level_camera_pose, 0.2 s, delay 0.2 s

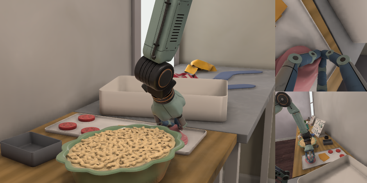R 113 350 1080, 29 73 62, 94 -34 -4, 1, tips 0 -9 147, 5 3 147, -7 7 148. Base. Camera 385, 0 23 97, 100 0 0
R528588520529573562594466496001t500500500i500500500m500500500 B500500500

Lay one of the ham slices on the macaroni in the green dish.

R527573518529573562594466496000t500512493i485491489m516488489
